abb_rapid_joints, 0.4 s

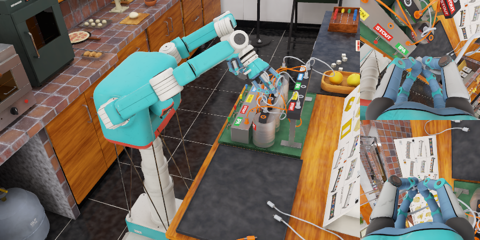R joints 124 31 -87 52 -100 86 105, 646 -125 432, 67 -25 -70, -28 79 -55, 5, tips 0 -13 121, 3 0 115, 0 6 116, -15 0 121. L joints 101 61 -58 110 -84 87 81, 457 139 329, 42 -22 -88, 91 14 39, 5, tips 0 14 122, 5 0 117, 0 -4 116, -14 0 122. Torso joints 455. Base. Camera 849 -1214 1138, -38 71 -59, 91 40 -11
T_ROB_R: MoveAbsJ [123.5,30.6,-86.8,52.1,-99.7,86.0,105.2], vmax, fine, tool0;
T_ROB_R: g_MoveTo 5.1;
T_ROB_R: Set_thumb [0.0,-12.9,120.8];
T_ROB_R: Set_index [3.2,0.0,115.4];
T_ROB_R: Set_middle [0.0,5.6,115.9];
T_ROB_R: Set_ring [-15.1,0.0,120.9];
T_ROB_L: MoveAbsJ [100.8,61.0,-58.2,110.3,-83.9,87.1,80.7], vmax, fine, tool0;
T_ROB_L: g_MoveTo 5.3;
T_ROB_L: Set_thumb [0.0,14.2,121.8];
T_ROB_L: Set_index [5.3,0.0,116.7];
T_ROB_L: Set_middle [0.0,-4.5,116.3];
T_ROB_L: Set_ring [-13.6,0.0,121.9];
Set_torso [455.1];
Set_base [0.0,0.0,0.0];

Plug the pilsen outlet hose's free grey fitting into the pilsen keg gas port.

T_ROB_R: MoveAbsJ [123.5,30.3,-86.8,51.6,-99.7,85.9,105.1], vmax, fine, tool0;
T_ROB_R: g_MoveTo 0.0;
T_ROB_R: Set_thumb [-1.0,11.1,102.8];
T_ROB_R: Set_index [-24.7,0.0,85.5];
T_ROB_R: Set_middle [0.0,-24.2,86.0];
T_ROB_R: Set_ring [25.9,2.0,71.9];
T_ROB_L: g_MoveTo 0.0;
T_ROB_L: Set_thumb [0.0,-18.5,93.9];
T_ROB_L: Set_index [-25.6,0.0,83.8];
T_ROB_L: Set_middle [0.0,26.5,83.3];
T_ROB_L: Set_ring [28.1,0.0,77.0];
Set_base [-3.3,-6.2,6.5];
